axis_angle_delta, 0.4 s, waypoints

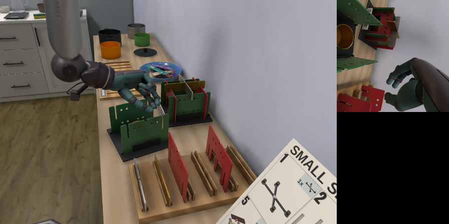R 525 -49 185, 60 -51 -61, 67 75 3, 15, tips 15 32 125, 24 62 125, 6 62 125, -10 40 66, -21 39 59. Camera 365 -628 553, 28 79 -54, 95 -32 3

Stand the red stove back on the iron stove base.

position: 1.5 -8.0 -0.5; rotation: 0.01 0.02 -1.00 28.6; thumb: 0.0 -0.1 0.0; index: 0.0 0.0 -0.1; middle: 0.0 0.0 0.0; ring: 0.0 0.0 0.0; little: 0.0 0.0 -0.1
